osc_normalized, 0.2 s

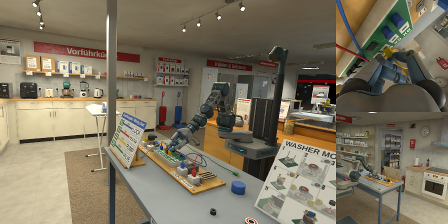R 747 56 86, 79 3 -61, 61 2 79, 0, tips 0 21 129, 12 0 158, 0 -19 96, -7 0 157. Base. Camera 1295 1004 467, -47 -87 -15, -88 47 5

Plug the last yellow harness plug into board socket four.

[-0.002, 0.001, -0.035, 0.000, 0.000, 0.000, 1.00, 0.000, 0.000, 0.000, -0.042, 0.000, -0.006, 0.000, 0.000, 0.000, -0.060, 0.000, 0.011, 0.000, 0.000, 0.000]
